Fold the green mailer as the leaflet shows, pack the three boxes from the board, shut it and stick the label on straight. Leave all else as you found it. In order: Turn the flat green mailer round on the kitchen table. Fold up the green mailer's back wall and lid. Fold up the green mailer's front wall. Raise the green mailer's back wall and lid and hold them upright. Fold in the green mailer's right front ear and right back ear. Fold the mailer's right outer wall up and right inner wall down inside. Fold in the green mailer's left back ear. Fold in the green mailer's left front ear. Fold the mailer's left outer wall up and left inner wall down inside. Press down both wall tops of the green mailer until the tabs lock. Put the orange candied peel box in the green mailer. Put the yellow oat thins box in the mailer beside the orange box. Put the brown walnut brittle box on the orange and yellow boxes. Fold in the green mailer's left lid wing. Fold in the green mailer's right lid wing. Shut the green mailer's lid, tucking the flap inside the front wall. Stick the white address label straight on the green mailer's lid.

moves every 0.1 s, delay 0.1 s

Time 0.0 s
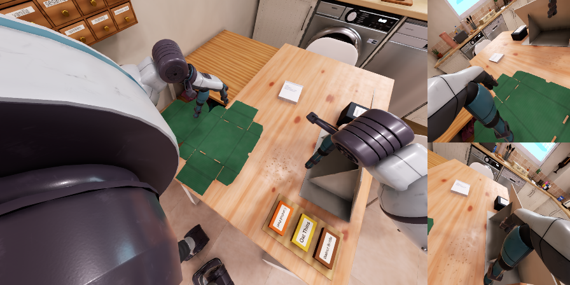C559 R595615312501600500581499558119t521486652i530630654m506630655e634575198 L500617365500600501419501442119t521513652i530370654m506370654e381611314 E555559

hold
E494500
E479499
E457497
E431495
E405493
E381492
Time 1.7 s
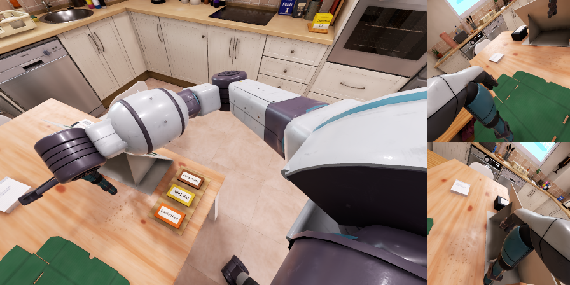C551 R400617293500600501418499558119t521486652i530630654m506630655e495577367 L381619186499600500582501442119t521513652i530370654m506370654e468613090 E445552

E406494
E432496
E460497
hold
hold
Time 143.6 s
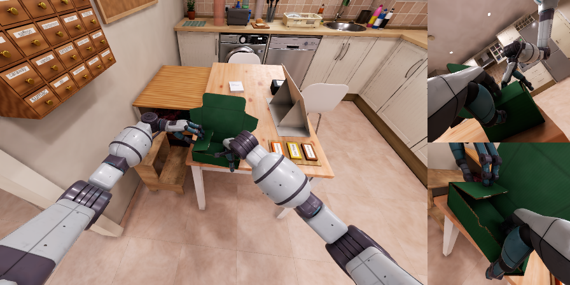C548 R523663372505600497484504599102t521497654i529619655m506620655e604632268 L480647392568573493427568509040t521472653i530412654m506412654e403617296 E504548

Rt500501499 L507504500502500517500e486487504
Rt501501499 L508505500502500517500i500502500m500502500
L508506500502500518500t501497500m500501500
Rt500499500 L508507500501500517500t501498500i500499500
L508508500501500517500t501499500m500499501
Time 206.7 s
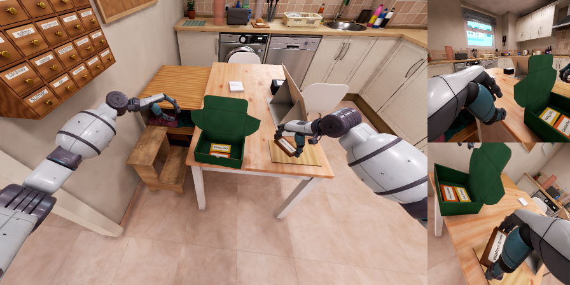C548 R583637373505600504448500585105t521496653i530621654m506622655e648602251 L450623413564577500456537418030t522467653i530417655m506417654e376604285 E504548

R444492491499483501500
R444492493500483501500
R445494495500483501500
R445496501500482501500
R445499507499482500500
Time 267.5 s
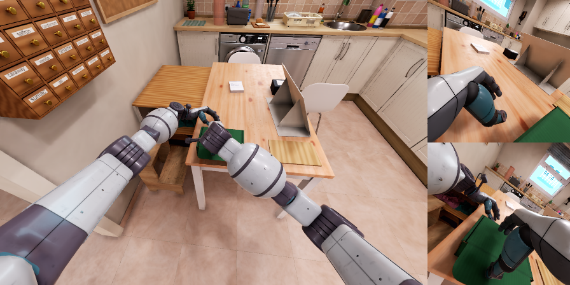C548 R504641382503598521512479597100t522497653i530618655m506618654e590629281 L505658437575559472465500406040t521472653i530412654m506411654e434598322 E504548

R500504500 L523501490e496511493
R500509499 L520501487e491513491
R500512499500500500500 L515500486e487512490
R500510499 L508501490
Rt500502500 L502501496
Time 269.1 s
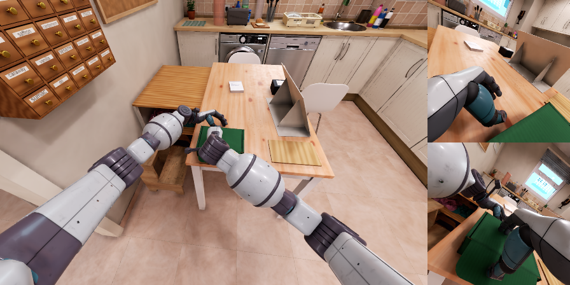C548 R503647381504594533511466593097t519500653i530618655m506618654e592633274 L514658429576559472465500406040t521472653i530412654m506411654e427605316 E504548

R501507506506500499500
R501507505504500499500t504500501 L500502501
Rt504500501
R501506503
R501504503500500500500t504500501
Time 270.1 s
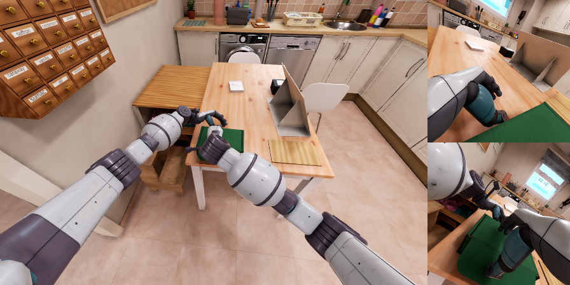C548 R503644380503597524512476596099t524499654i530618655m506618654e590631279 L514658429576559473466500406040t521472653i530412654m506411654e427605315 E504548

R498474489491499501500t500499500e496491514
R498471486494500501500t499499500e497491513
R499469490494500500500t498499500
R500471496493500500500
R501472506492500501500t498500500
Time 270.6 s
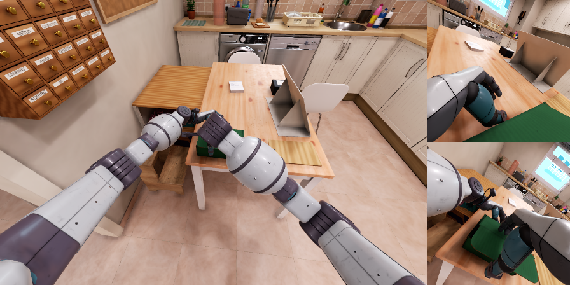C548 R502630374501600509512490599100t523498654i530618655m506618654e586626287 L514658429576559473466500406040t521472653i530412654m506411654e427605316 E504548

R501474512491500501500
R501482511494500500500
R500493505497500500500
hold
hold
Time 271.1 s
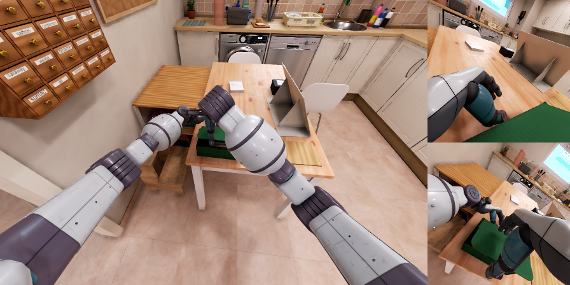C548 R503620377500600499512501599100t522498654i530618655m506618654e582622293 L514659429576559473466500406040t521472653i530412654m506411654e427605315 E504548

hold
R500500500
hold
R500500499
hold
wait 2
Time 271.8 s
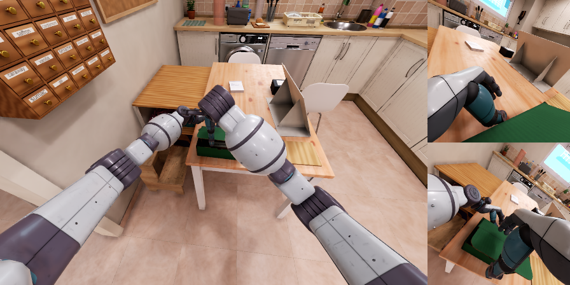C548 R503620377500600499512501599100t522498654i530618655m506618654e582622293 L514659429576559473466500406040t521472653i530412654m506411654e427605316 E504548

R499504504496500501500
R497508508492501501500
R496510510491501501500e493491511
R496508510492501501500e498488512
R499505509e503489510
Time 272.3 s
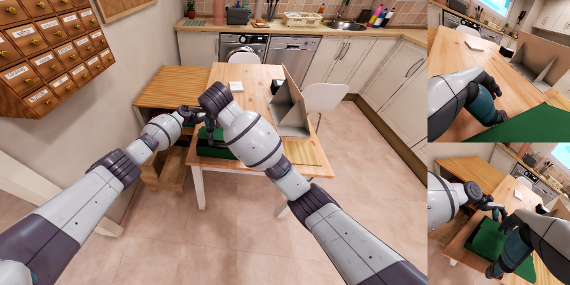C548 R502624380499599488513512598100t522498654i530618655m506618654e580618297 L514659429576559473466500406040t521472653i530412654m506411654e427605316 E504548

R499504507501500500500e507493506
R500502507504500500500e508497501
R501501507507500500500
R501504506509500499500
R501509504510500498500t500504500
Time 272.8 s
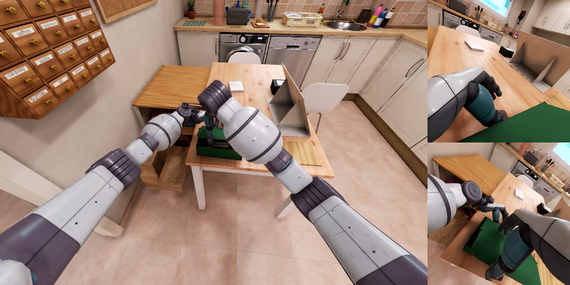C548 R501625384499600493513507599104t521494653i530618655m506618654e583617298 L514658429576559473466500406040t521472653i530412654m506411654e427605316 E504548

R501512503513500498500t500506501
R501514501513500499500t500508501
R500510500509500499500t500508501
Rt500508501 Lt500502500
Rt500508501
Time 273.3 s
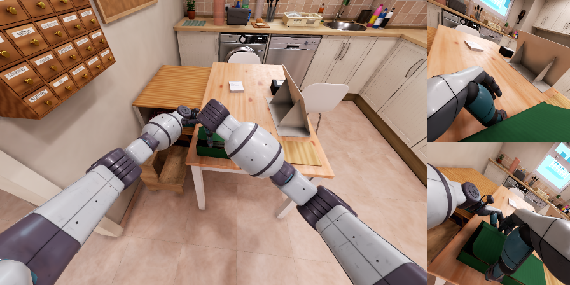C548 R501630385502599511513489599102t521495652i530618655m506618654e586621293 L514658429576559472465500406039t521471653i530412654m506411654e427604316 E504548

hold
Rt500507502 Lt500503500
Rt500507502
R501503503502500500500
R501507506505500500500
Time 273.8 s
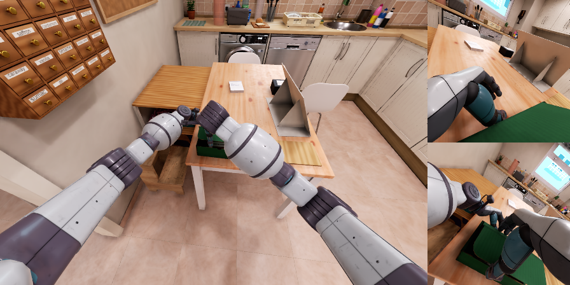C548 R501630385502599511513488598101t521497653i530618655m506618654e587621292 L514658429576559472465500406040t521472653i530412654m506411654e427604316 E504548

R502510509507500499500t501507501
R502511509507500499500
R501511509506500499500 Lt501503500
R502511510504501500500e503501498
R502510510t500504500
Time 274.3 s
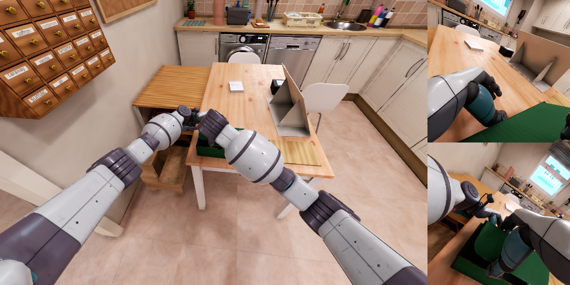C548 R502634390503598522513478597098t521500654i530618655m506618654e589623290 L514658429576559472465500406040t521472653i530412654m506411654e427604316 E504548

R502509510
R501509510499500500500t500502500
R501508510498500500500t501501500
R501506508498500500500
Rt501500501 Lt500501501
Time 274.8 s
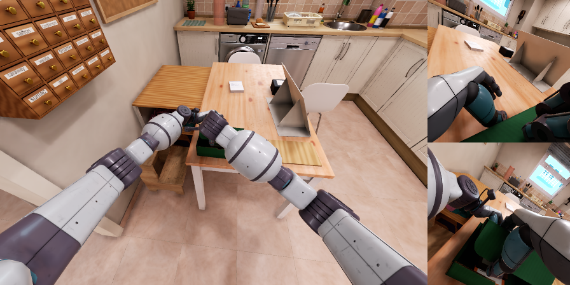C548 R503639395503598520513480597098t521500653i530618655m506618654e587622291 L514658429576559472465500406041t522473653i530412654m506411654e427604316 E504548

hold
R500500500t500501501
Lt500499500
Rt501501500
R500501500498500501500
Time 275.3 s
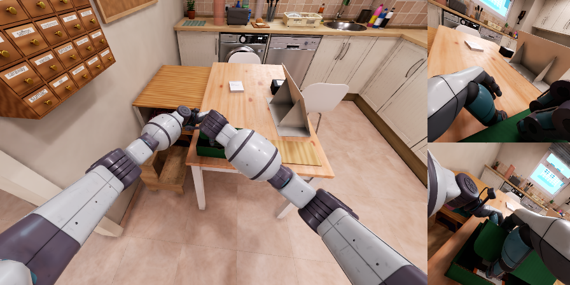C548 R503639395503598520513480597100t521498654i530618655m506618654e587622291 L514658429576559472466500406042t521474654i530412654m506411654e427605316 E504548

R500501500497500501500 Lt500499499
R500501500497500500500t500502500
R500502500497500500500 Lt500499499
R500502499497500501500
R500502499497500501500
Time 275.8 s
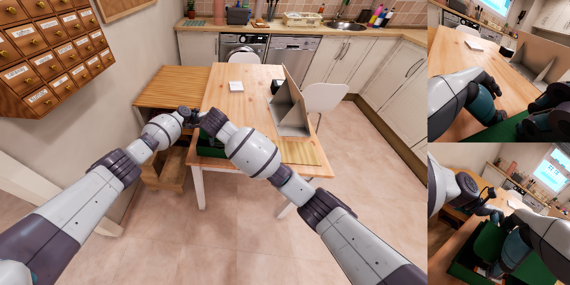C548 R503639395502599515513485598102t522497653i530619655m506619654e587622292 L514658429576559472466500406039t522471653i530412654m506411654e427604316 E504548

R500502500498500500500
Ri500498500 Lt499502500
Ri500497500
Rt500504500m500498500 Lt499502501
R500503500m500497501 Lt499502501
R500504501497500500500i500497501
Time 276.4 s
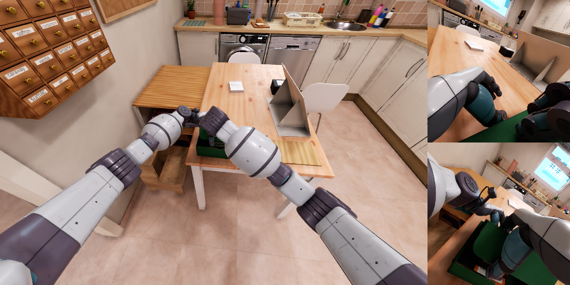C548 R503639395502599514513486598102t522497653i530619654m506619654e586622292 L514658429576559472466500406041t521473653i530412654m506411654e427605316 E504548

R500505502496500500500
R500505502496500501500t499504501i500496501
R500506502496500501500m500496501 Lt501500499
R500507502495500500500
R501508503495500500500i500495501
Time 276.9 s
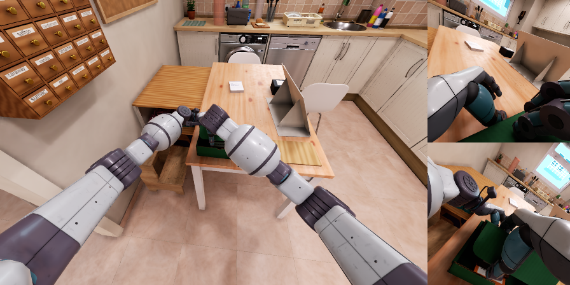C548 R503640396501599511513489599102t521497653i530620654m506620654e585621293 L514658429576559472466500406040t521472653i530412654m506411654e427605316 E504548

R501508503494500501500
Rt500505501m500495500
R500507500
Ri500494501 Lt500501501
Rt501504501m500495501
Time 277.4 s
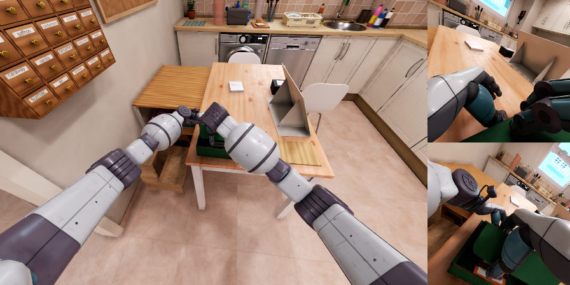C548 R503640397501600509513491599101t521498653i530619654m506619654e584620294 L514658429576559472466500406040t521472653i530412654m506411654e427605316 E504548

hold
R500505499498500500500
R500503498502500500500m500494501 Lt500499500
R500500496505500499500i501493501e507502495
R499497495507500499500e508502494
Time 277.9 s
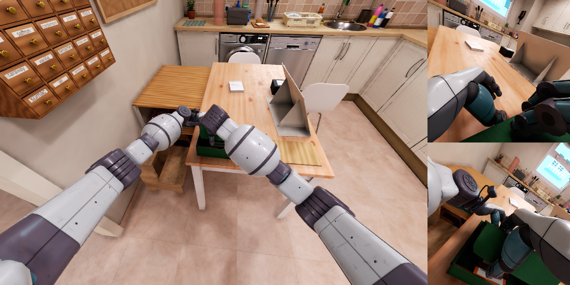C548 R503640396502599514513486598098t521498654i530617655m506617655e586621292 L514659429576559473466500406040t521473654i530412654m506411654e427605315 E504548

R499494494508500499500
R498492491508500499500i500498500m500498500
R498492488507500499500t500502500m500501499
R498491486506500499500t500501500i499501500m500504499
R498491485504500499500i499502500
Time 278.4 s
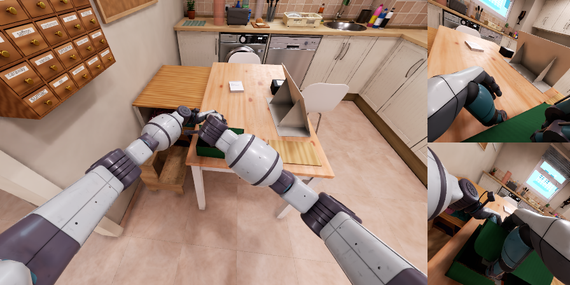C548 R502636391504596529513471595094t522500654i530614655m506615654e590624288 L514659429576559473466500406040t521472654i530412654m506411654e427605316 E504548

R498491485503500499500i499503500m500503500
R498491485503500500500t500499500i500503500e505501496
R498492485505500499500e506502495
R498493486506500499500e505503494
R498495487504500499500t500499499
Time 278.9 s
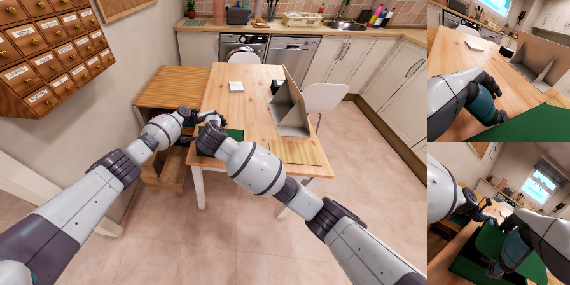C548 R501631383505593537512463592098t522499654i530617655m506618654e592625284 L514659429576559473466500406040t521472654i530412654m506411654e427605316 E504548

R499493491499500500500
R499492494492500501500t500499500
R499492497490500501500
R500495499
R500499500498500500500
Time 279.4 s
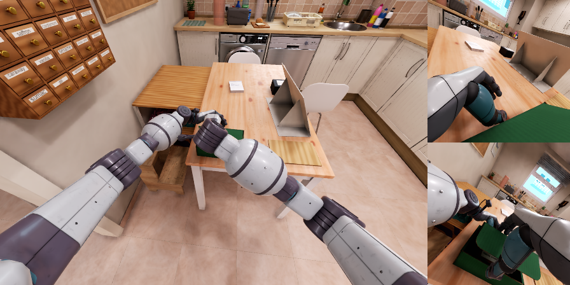C548 R501627380504596529512471595099t522498653i530617655m506618654e591625286 L514659429576559473466500406040t521472654i530412654m506411654e427605315 E504548

hold
hold
R501498506493500501500
R502495511486500502500
R501496513486500502500
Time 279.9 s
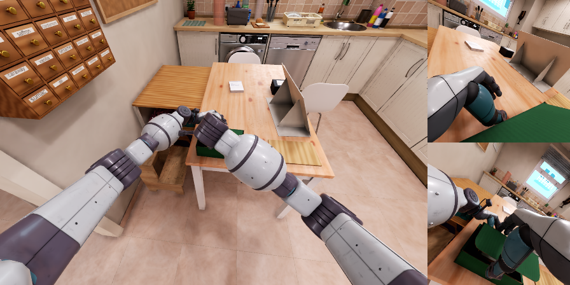C548 R501626382502598519513481597099t522498654i530617655m506618654e588623290 L514658429576559473466500406040t521472654i530412654m506411654e427605316 E504548

R501500512489500502500
R501503510493500501500e495493509
R502505509496501500500
R502507509497501500500
R502509509498500501500
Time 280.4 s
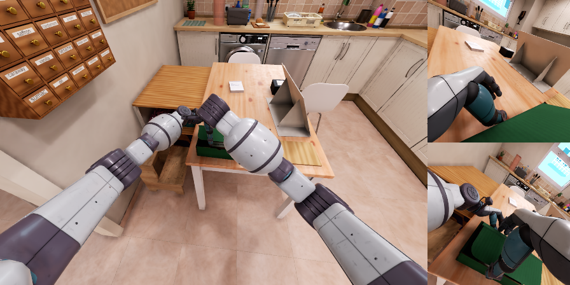C548 R502628386501600506514494599100t522497653i530617655m506618654e585620294 L514659429576559473466500406040t521472654i530412654m506411654e427605316 E504548

R501509508501500500500
R501511506503500500500
R501512505504500500500i500501500
R501512505505500499500t500505501i500499500m500498500
R501512506504500499500t500508501i500497500m500497500
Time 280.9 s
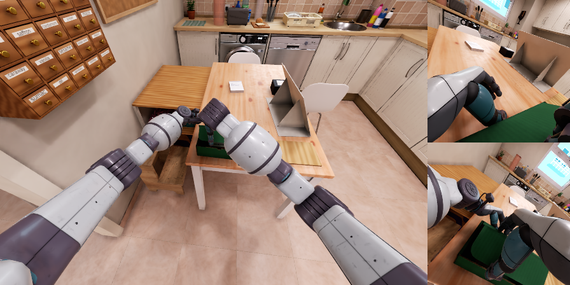C548 R502634390501600510514490599101t522496653i530618655m506618654e585621292 L514659429576559473466500406040t521472654i530412654m506411654e427605316 E504548

R501512507t500508501i500496500
R502512508501500500500
R501512508501500500500t500504500i500498500 Lt500501499
R501508505t500502500i500500501
Rt499500500i500501500m500500501
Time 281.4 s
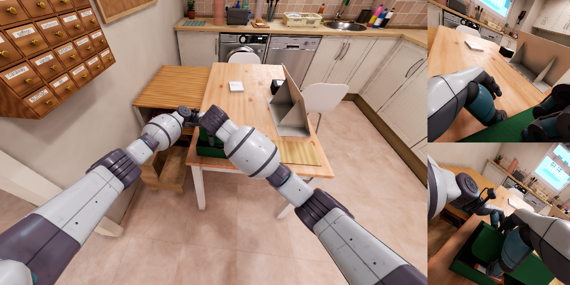C548 R503639394502599513513487598097t522499653i530617655m506616654e585623291 L514659429576559472466500406039t521471653i530412654m506411654e427605316 E504548

hold
hold
Rt500501500i500501500
R500501501m500500499
R500502501499500500500 Lt500502501
R500503501498500500500
